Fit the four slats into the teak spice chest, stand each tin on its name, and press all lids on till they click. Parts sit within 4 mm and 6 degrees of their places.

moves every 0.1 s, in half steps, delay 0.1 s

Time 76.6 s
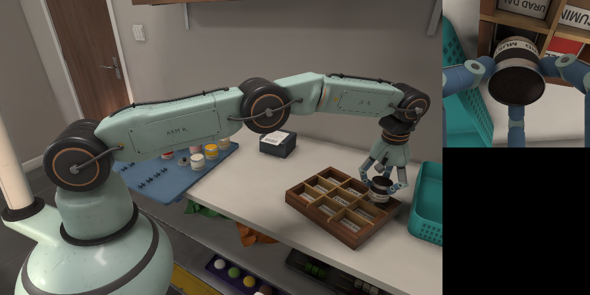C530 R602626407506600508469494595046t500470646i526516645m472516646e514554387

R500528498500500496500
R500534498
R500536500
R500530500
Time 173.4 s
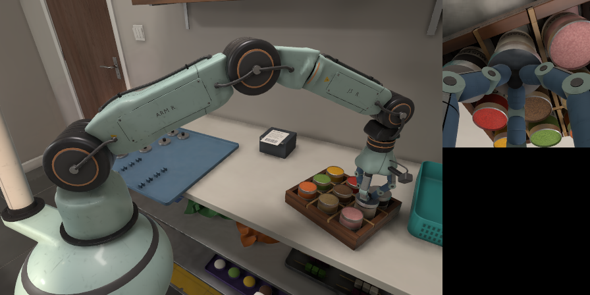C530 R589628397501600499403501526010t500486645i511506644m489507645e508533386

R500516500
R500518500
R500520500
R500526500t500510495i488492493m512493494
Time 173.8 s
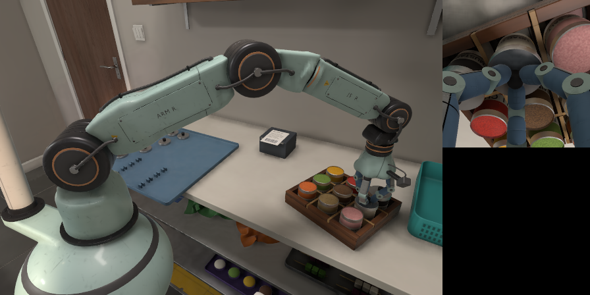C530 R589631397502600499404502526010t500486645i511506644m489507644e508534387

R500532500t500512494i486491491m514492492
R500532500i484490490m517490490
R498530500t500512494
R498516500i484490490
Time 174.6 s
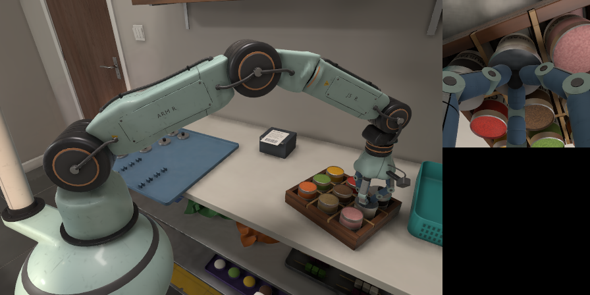C530 R589631397501600499404501526009t500486645i510506644m489506644e508534387

hold
hold
hold
R500506500502500500500
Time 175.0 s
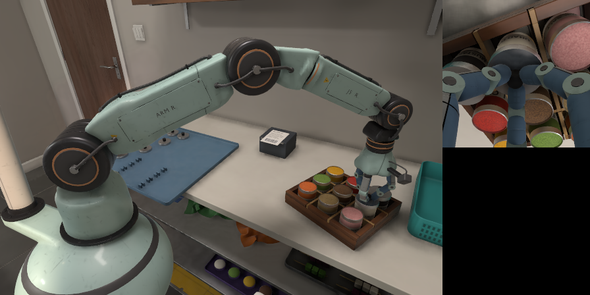C530 R589629397501600499404502526010t500486645i511506644m489507645e508533387

R500512500504500498500t500506497i492495495m508495495
R500512500t500502499i497498499m503498499
R500504500502500500500t500499500i501501500m499501500
Rt500497500i503502500m497502500
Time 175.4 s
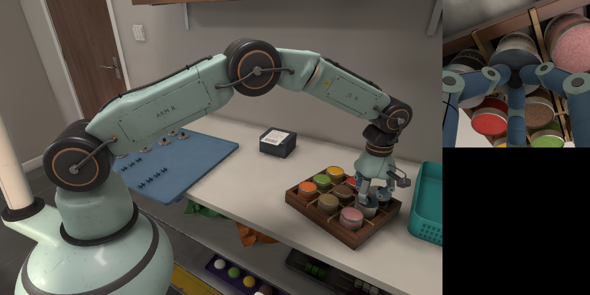C530 R589631397502600501404502526011t500485645i511506644m489507645e508534386

R500496500t500495500i504503500m496503500
R500492500t500493501i507504501m493504501
R500486500t500494501
R500478500i505503501m495502501
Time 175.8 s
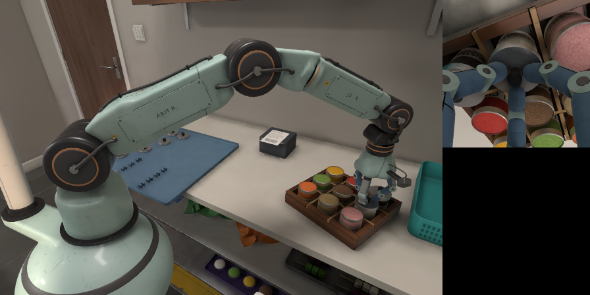C530 R589630397502600501404501526021t500480645i515509645m485509645e508533386

R500472498i503501501m497501501
R500480498i502501501
R500492500
hold
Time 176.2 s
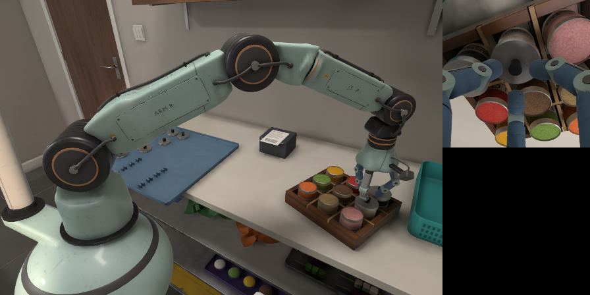C530 R589625397502600501404501526031t500476646i520511646m480511647e507531386

hold
R480490522
R455480544
R438482562
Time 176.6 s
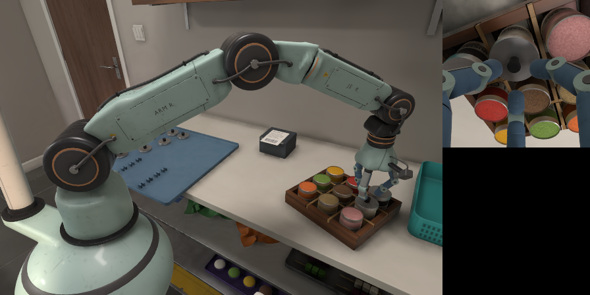C530 R587624399502600502404501526031t500476646i520512646m480512647e506529387

R429488571
R424492575
R422496577
R422498577
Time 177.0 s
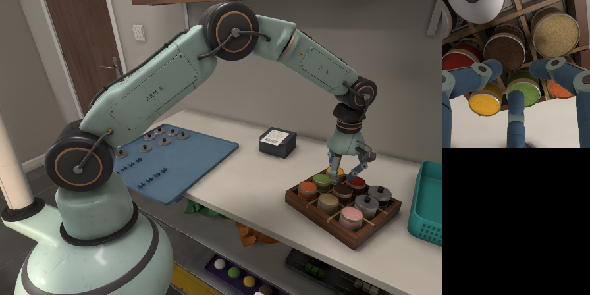C530 R572621414502600501404502526031t500476646i520512646m480512647e497517394

R424498577
R424498577
R424500575
R424500575500498502500
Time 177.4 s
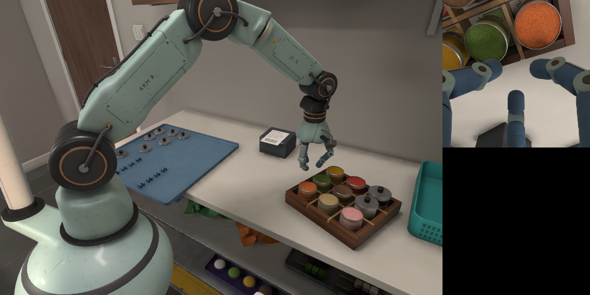C530 R555621430502600501404502526031t500476646i520512646m480512647e487509403

R424500575
R424500575
R424498577
R424500577
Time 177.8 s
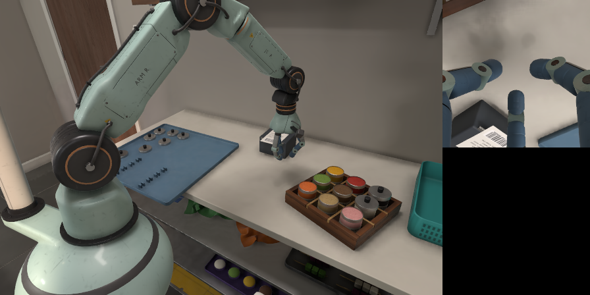C530 R539621447502600501403502526031t500476646i520512646m480512647e478505410

R422500577
R424500577
R424500575
R424500575
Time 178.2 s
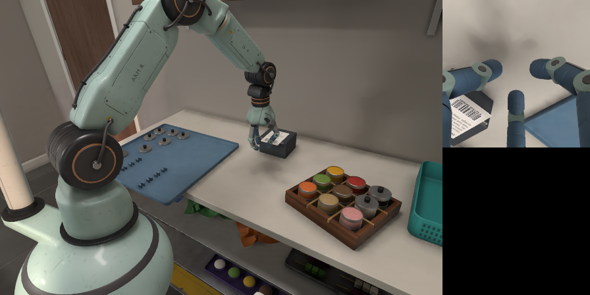C530 R522620464502600500403502525031t500476646i520512646m480512647e470503418

R424500575500498502500
R424502575
R424502575
R424500575502500502500
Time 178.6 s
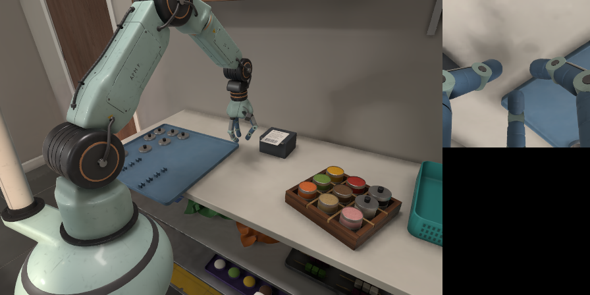C530 R505621480501600500403501525031t500476646i520512646m480512647e462505425

R424498577
R424500575
R424500575
R424500577
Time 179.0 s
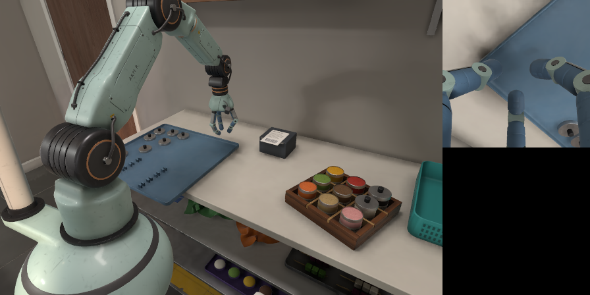C530 R488621497501600500403501525031t500476646i520512646m480512647e455508433

R424502575
R424502575500498502500
R424504577
R424508575
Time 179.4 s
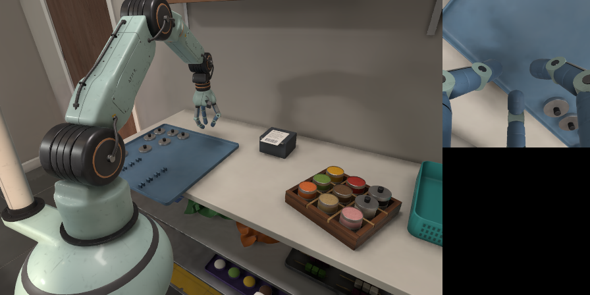C530 R471621514501600500403501524031t500476646i520512646m480512647e447515442

R424510575
R424514575
R426522573
R431534570
